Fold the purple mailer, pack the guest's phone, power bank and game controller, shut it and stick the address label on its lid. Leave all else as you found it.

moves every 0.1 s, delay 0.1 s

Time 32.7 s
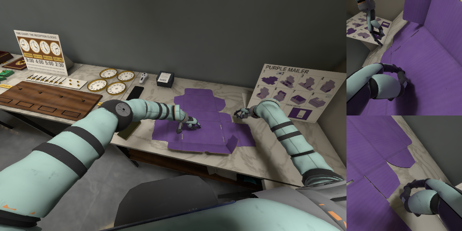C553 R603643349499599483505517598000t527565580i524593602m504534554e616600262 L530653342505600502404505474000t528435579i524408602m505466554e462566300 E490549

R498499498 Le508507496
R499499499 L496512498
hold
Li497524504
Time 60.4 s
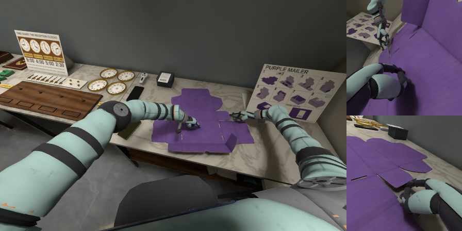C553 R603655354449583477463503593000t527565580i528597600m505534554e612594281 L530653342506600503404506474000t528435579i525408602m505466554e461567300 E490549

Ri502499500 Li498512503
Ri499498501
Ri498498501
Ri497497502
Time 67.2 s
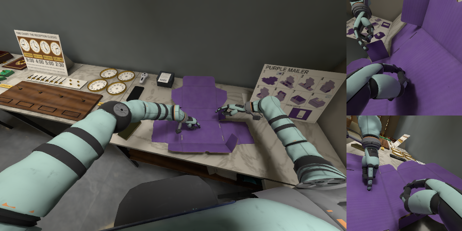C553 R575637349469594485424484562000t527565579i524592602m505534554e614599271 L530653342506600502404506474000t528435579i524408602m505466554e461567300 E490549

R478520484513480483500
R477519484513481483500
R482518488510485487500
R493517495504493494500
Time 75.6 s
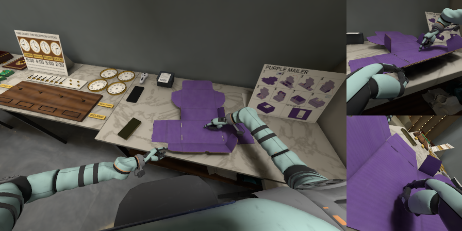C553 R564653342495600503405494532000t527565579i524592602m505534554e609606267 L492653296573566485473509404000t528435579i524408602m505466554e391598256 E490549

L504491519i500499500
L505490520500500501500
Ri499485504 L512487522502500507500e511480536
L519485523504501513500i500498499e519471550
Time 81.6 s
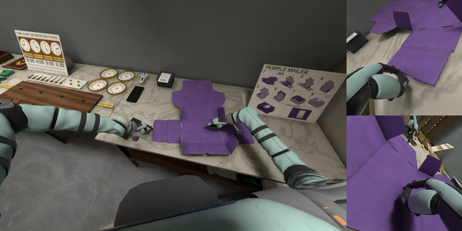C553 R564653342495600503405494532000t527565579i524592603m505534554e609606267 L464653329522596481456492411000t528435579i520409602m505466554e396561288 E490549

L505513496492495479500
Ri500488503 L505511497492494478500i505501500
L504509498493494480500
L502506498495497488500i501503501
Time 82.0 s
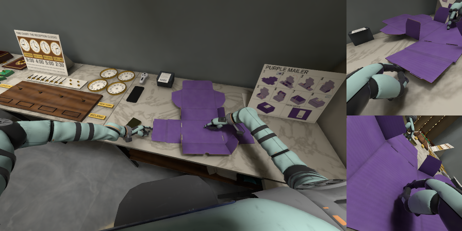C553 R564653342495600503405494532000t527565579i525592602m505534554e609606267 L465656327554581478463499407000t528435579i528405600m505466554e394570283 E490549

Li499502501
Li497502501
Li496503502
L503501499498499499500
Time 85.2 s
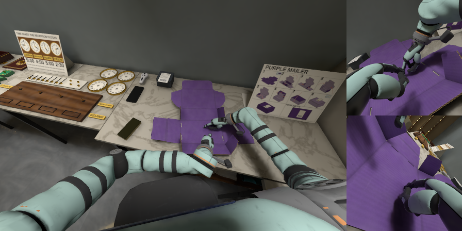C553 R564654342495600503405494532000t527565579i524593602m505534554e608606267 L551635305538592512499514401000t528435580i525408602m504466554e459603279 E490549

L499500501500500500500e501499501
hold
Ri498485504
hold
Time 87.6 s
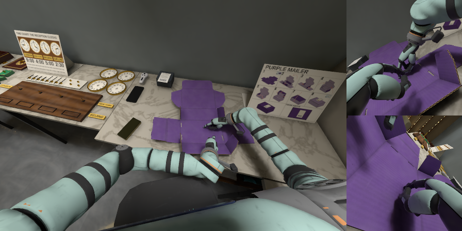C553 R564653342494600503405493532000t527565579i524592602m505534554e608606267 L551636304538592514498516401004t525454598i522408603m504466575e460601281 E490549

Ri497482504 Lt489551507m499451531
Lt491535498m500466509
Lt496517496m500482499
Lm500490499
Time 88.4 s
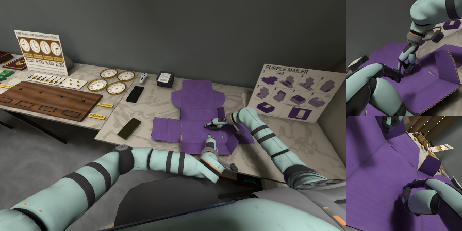C553 R564653342494600503405493532000t527565579i524592602m505534554e608606267 L551636304538592514498516401080t513511603i518411604m504411605e460601281 E490549

L499508501t500495501m500503500
L499510501t500492502m500502500
L499510501t500484503i500507502m500504501
Ri497481504 L499510501t500497500i500505500m500505500
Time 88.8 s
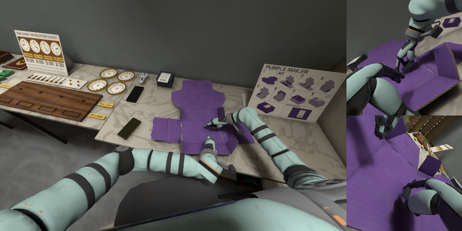C553 R564653342494600503405493532000t527565579i524592602m505534554e608606267 L551640304537592514498516401077t513503605i518414605m504413605e460602280 E490549

L500510501t500491501i500506501m500504500
L500509500t500504499i500498499m500501500
L499509500t500499499i500503499m500505500
L499510501e501499500
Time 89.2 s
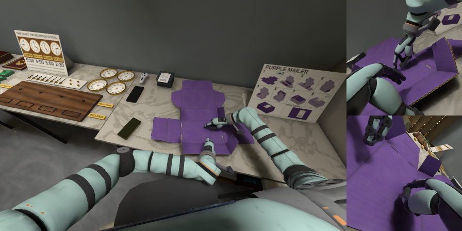C553 R564653342494600503405493532000t527565579i524592602m505534554e608606267 L551645304538592514498516401069t513500605i517418606m504418605e460603279 E490549

L499509502499499500500t500498499i500504500m500505500
L499502506497500500500i500502500m500501500
L499494511494500500500t500489500i500509501m500504500
Ri497481505 L499491513493500500500t499497500i500502500m500502500e500490510
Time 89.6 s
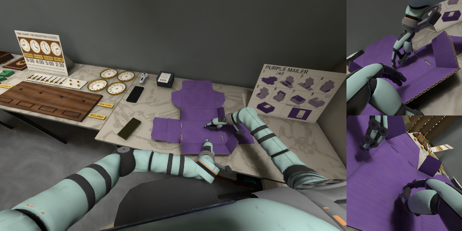C553 R564654342494600503405493532000t527565579i524592602m505534554e608606267 L551646306537592510499511401060t513496604i517424605m504422605e460602280 E490549

L500491513494500500500t500495500i500504500m500505500e500486513
L500492512494500500500t500501500i500503500m500505500e501486512
L499493511494500500500m500505500e500487511
L499494510494500500500i500504500m500505500e500487511
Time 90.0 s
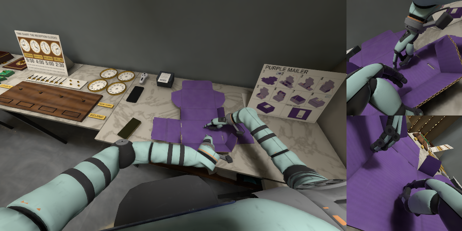C553 R564654342494600503405493532000t527565579i524593602m505534554e608606267 L551643310537593502499502400053t513495604i517429606m504428605e460596286 E490549

Ri497481504 L500495510494500500500i500504500m500505500e501488510
L499495510494500500500t500499500i500504500m500505500e501488509
L499495509495500500500t500499500i500505500m500505500e501487508
L500496509495500500500i500505500m500505500e501487508
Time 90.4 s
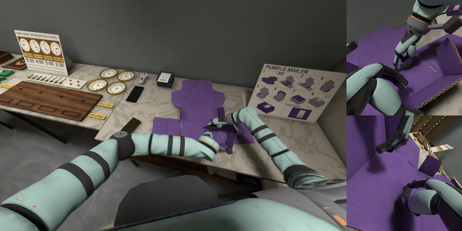C553 R564653342494600503405493532000t527565579i524592602m505534554e608606267 L551641313537593495499495400050t513496604i517433606m504433605e460592289 E490549

L500497510495500500500i500506500m500505500e501488508
L499497511496500500500i500506500m500505500e501488507
L499497511496500500500t500491500i500504499m500501499e501488506
L499498510496500500500t501477498i500511497m500504498e502489505
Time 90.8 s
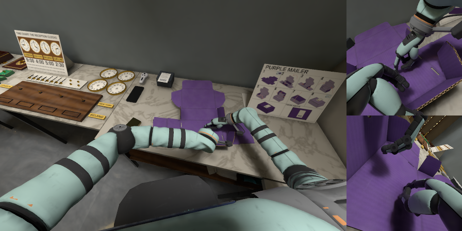C553 R564654342494600503405493532000t527565579i524592602m505534554e608606267 L552639317537592488499487401045t513497604i517441605m504439605e461585293 E490549

L499499509497500500500t501472497i500512496m500505498e502490505
L499499507497500500500t502466492i500517494m500508497e502490505
Ri498481504 L499499505t502473492m500507498e502491504
L499498504
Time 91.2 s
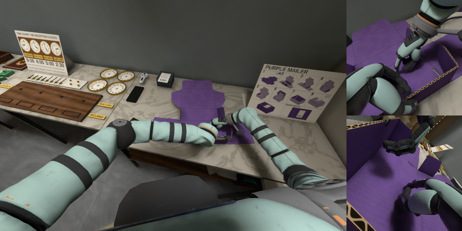C553 R564654342494600503405493532000t527565579i524592602m505534554e608606267 L552639319537591484499483401005t514469601i517457600m504446602e462580295 E490549

Lt501490497i500502500
L499498502t502486494i499505498m500502500
hold
L499498501t503476487i499517493m500513498
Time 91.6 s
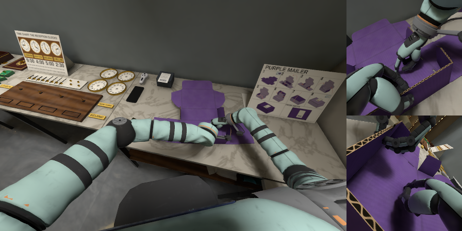C553 R564654342494600503405493532000t527565579i524592602m505534554e608606267 L551639318537591484499483401002t514468601i517457600m504449602e462580295 E490549

Lt503476487i500518492m500513497
L499498502t503476487i500519491m500512497
Ri497481504 L499498501t504472484i499521489m501509497
Lt504470483i499521489m501509497
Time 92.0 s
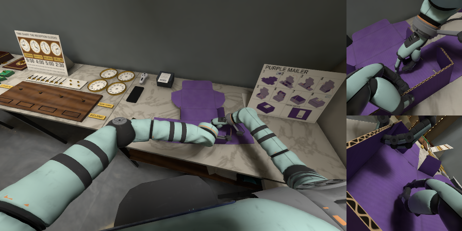C553 R564654342494600503405493532000t527565579i525592602m505534554e608606267 L551638318537591484499483401000t513469602i517460602m504457602e462580295 E490549

L499499501499500500500t505469482
L499499502i498521488
hold
hold
Lt505466480m499506497
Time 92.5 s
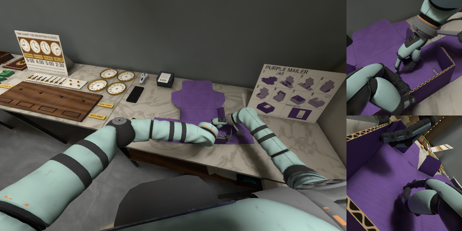C553 R564654342494600503405493532000t527565579i524592602m505534554e608606267 L551638318537591484499483401000t513470603i517462603m505459603e461580295 E490549

hold
L500499503
L499500504
Ri497481505 L499502504
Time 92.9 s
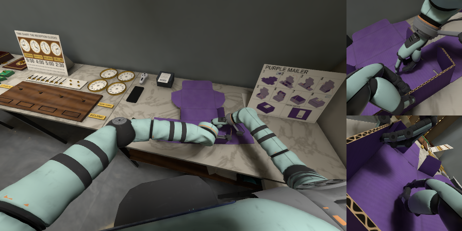C553 R564654342494600503405493532000t527565579i524592602m505534554e608606267 L551638319537591484499483401000t513471603i517462603m502459603e462580295 E490549

L499505503
L499507502
R501511500 L499509502
R501502500i497482504 L500509502
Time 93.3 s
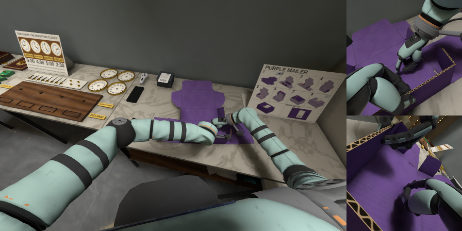C553 R564654342494600503405494532000t527565579i523592602m505534554e608606267 L552639320538591484499483401000t514471603i517463603m502460602e462580295 E490549

R500492501i498482504 Lt504467481i498518488m502508496
R501482502i499483503
R501476502498502498500i500492501 L500508500
R507477505491509506500i502511498
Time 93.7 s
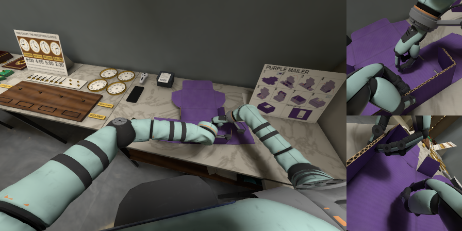C553 R564647341499600501406498533000t527565579i521574606m505534554e611602268 L552639319538591483499482402000t514472603i517464602m504461602e462580294 E490549

R514480509485517514500i502516497
R516483511482521517500i502515496
R516484512481521517500i501507498
R515486512482521517500i501504498
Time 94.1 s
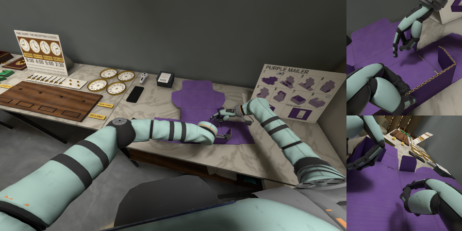C553 R570639345472594479421490560000t527565579i524590603m505534554e614598271 L551639319538591483499482402000t514472603i517464602m504461602e462580294 E490549

R514487513482521518500
R514488513482521518500
R513490513482521517500
R512492513482521517500
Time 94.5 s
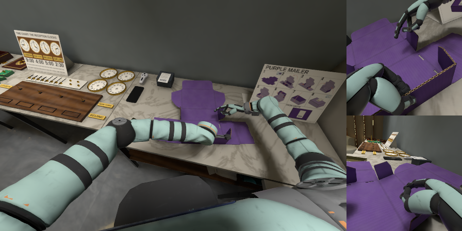C553 R575633351440574470448493585000t527565579i524592602m505534554e614596274 L551639319538591483499482402000t514472603i517464602m504461602e462580294 E490549

R512494513482522517500
R512497513482522517500
R511499514482521517500
R511501514482521517500
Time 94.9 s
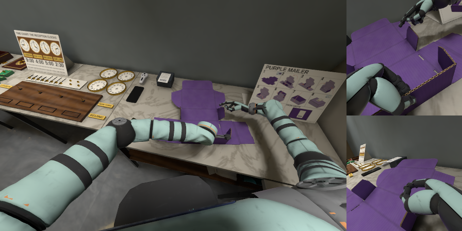C553 R580631357414546477479509597000t527565579i524593602m505534554e613596275 L551639319538591483499482402000t514472603i517464602m504461602e462580294 E490549

R510503514483521517500
R510505514483521517500
R509506512483520516500
R505504507490512510500
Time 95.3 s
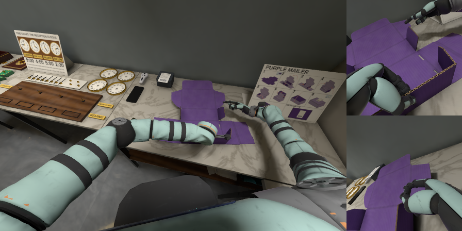C553 R584632364402518497504534594000t527565579i524593602m505534554e612599274 L551639319538591483499482402000t514472603i517464602m504461602e462580294 E490549

R501501502497504503500
R500500500
hold
hold
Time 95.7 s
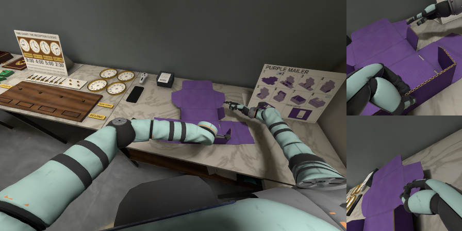C553 R584633365401515501506536593000t527565579i524593602m505534554e612599274 L551639319538591483499482402000t514472603i517464602m504461602e462580294 E490549

Rt501493508i499503499m500499504
Rt498465525i497509495m499506523
Rt492430523i495514491m499532541
Rt487416505i495514490m499563536
Rt488435491i496510492m499572514
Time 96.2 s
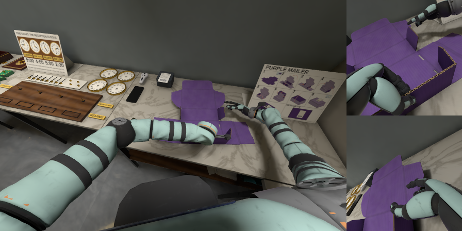C553 R584633365401515500506536593040t524522605i521603596m504547587e612599274 L551639319538591483499482402000t514472603i517464602m504461602e462580294 E490549

Rt492462484
Rt496484489
Rt499493494
hold
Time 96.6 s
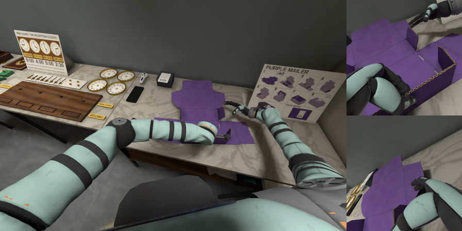C553 R584633365401515500506536593081t514470591i518610590m503610591e612599274 L551639319538591483499482402000t514472603i517464602m504461602e462580294 E490549

hold
R490501496502500500500t498500499
R481503493504500500500t497500499
R478502493504500500500
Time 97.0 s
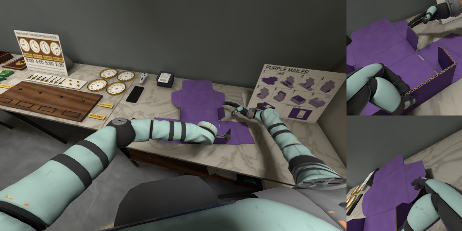C553 R580633363401515501506533594081t512469589i518610590m503611591e611601271 L551639319538591483499482402000t514472603i517464602m504461602e462580294 E490549

R479502494503500500500t501500499
R481502491502501499500
R485501487502502499500
R491499482505501500500
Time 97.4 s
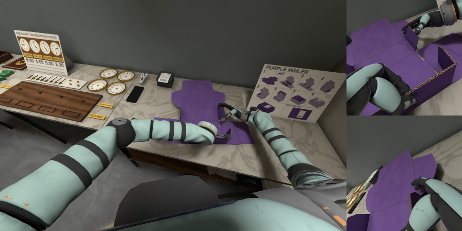C553 R572635359401517503508530595081t513469589i518610589m503611591e611604264 L551639319538591483499482402000t514472603i517464602m504461602e462580294 E490549

R496496479509500500500
R498494478511500499500
R499494477511500500500
R499494477510500500500
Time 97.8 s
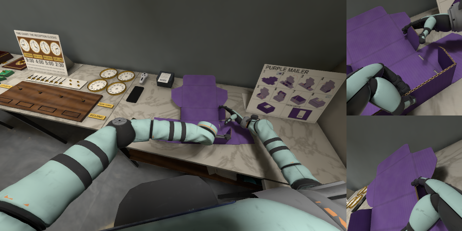C553 R571632350402517506509514599081t513469588i518610589m505613590e609609253 L551639319538591483499482402000t514472603i517464602m504461602e462580294 E490549

R498496477508500500500m498497501
R498497477505500501500m498497502
R498498477503499501500m497497502
R498500477m497497502
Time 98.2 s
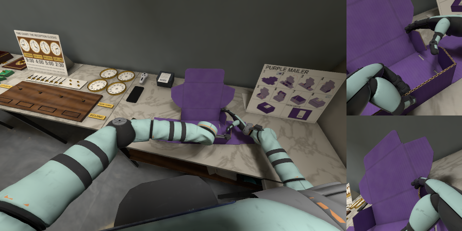C553 R570631341402517508509505599081t513469588i518610589m505612590e608610244 L551639319538591483499482402000t514472603i517464602m504461602e462580294 E490549

R498501477499500501500
R499502477496500501500m497496502
R499503479495500501500m496496502
R499504490498499501500
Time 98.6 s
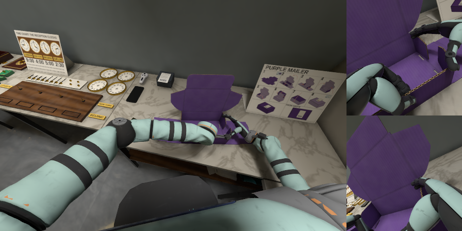C553 R570631331402517508509507599081t513469588i518610589m505611590e608610235 L552639319538591483499482402000t514472603i517464602m504461602e462580295 E490549

R499505500502499500500
R499506503505500500500
R499506502507500500500m496499501
R500506501507500500500m495500501
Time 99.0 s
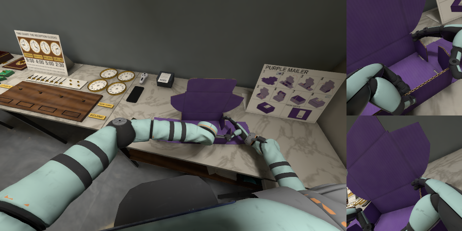C553 R570633330402517509509498600081t514469588i518610589m505609591e604613233 L552639319538591483499483402000t514472603i517464602m504461602e462580295 E490549

R500507501506500501500
Rm495500500
Rm495499500
R499504501500499500500t491501501
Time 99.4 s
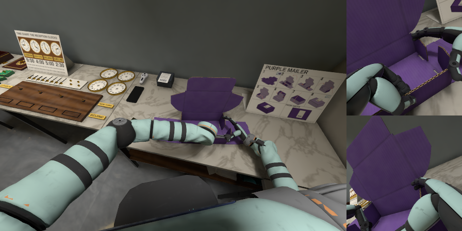C553 R570634331402516510509493599081t520468588i518610589m504610591e602614234 L552639319538591483499483402000t514472603i517464602m504461602e462580295 E490549

Rt490501501m494499500
R499504501500500501500t488501501
Rt487501500 Lt502472487i499513492m500505497
Rt486501500 L500504501t501490497i499505498m500502499
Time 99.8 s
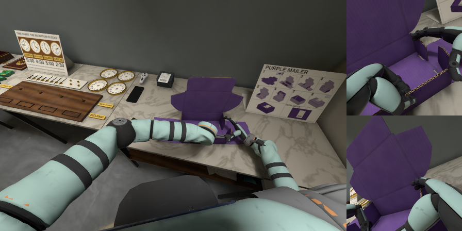C553 R570634331402517510509493599081t519468589i518610589m503611591e602614234 L552639319538591483499483402000t514472603i517464602m503461602e462580295 E490549

Rt485501500 L499501501t500501500i500499500m500499500
Rt484501500 L499501501t500501500i500499500
Rt483502500 Lt500501500i501498500m500498500
Rt483502500 Lt500501499i501498500m500497500
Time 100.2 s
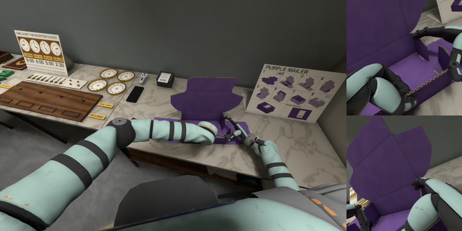C553 R570634330402517510509493599081t517468589i518610589m503611591e602614233 L551639319537591483499482402002t514475604i517462603m503460602e462580295 E490549

Lt500504500i501491501m500492501
Rt482502499 Lt499510500i501482502m500485502
Rt482503499 L500499501t499509501i501482503m500484503
Rt481503499 Lt499504501i500487502m500488502
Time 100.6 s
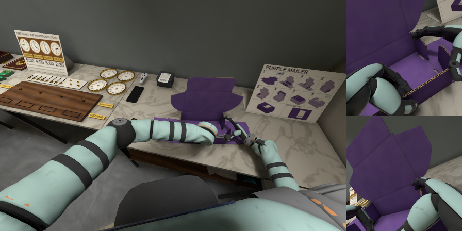C553 R570634330402517510509493599081t517468589i518610589m503611591e602614233 L551639319537591483499483402023t513483604i518447605m503447604e462580295 E490549

Rt480503499 Lt499499501
Li500497500
Rt479503499 L500497501t500499500i500497500m500498500
L500487501i500498500m500498500e500483508
